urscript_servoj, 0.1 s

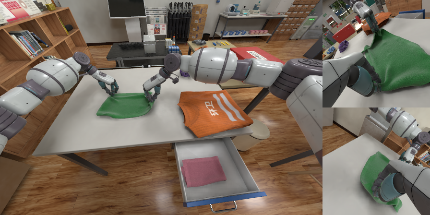R joints 112 38 -91 98 103 -53 -35, 710 -3 881, 0 0 -100, 5 100 0, 0, tips 21 55 152, 30 66 154, 6 58 153. L joints 99 40 -68 59 108 -82 -80, 850 289 833, 0 1 -100, 7 100 1, 0, tips 21 -45 154, 30 -66 156, 5 -65 154. Torso joints 402. Base. Head -6 49. Camera 225 -8 1350, 66 -6 -75, -10 -100 0
servoj([1.9557, 0.6695, -1.5932, 1.7044, 1.7998, -0.9213, -0.6108]) # right
rq_move(255) # right
set_thumb([0.021, 0.055, 0.152]) # right
set_index([0.030, 0.066, 0.154]) # right
set_middle([0.006, 0.058, 0.153]) # right
servoj([1.7242, 0.6943, -1.1784, 1.0311, 1.8845, -1.4306, -1.4036]) # left
rq_move(255) # left
set_thumb([0.021, -0.045, 0.154]) # left
set_index([0.030, -0.066, 0.156]) # left
set_middle([0.005, -0.065, 0.154]) # left
set_torso([0.402])
set_base([0.000, 0.000, 0.0000])
set_head([-0.0983, 0.8512])

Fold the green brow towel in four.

servoj([1.9423, 0.6988, -1.5932, 1.7214, 1.8004, -0.9212, -0.6272]) # right
set_thumb([0.024, 0.078, 0.142]) # right
set_index([0.029, 0.048, 0.146]) # right
set_middle([0.007, 0.051, 0.149]) # right
servoj([1.7235, 0.6935, -1.1789, 1.0295, 1.8843, -1.4306, -1.4050]) # left
set_thumb([0.025, -0.077, 0.141]) # left
set_index([0.029, -0.043, 0.146]) # left
set_middle([0.007, -0.056, 0.150]) # left
set_head([-0.0989, 0.8523])
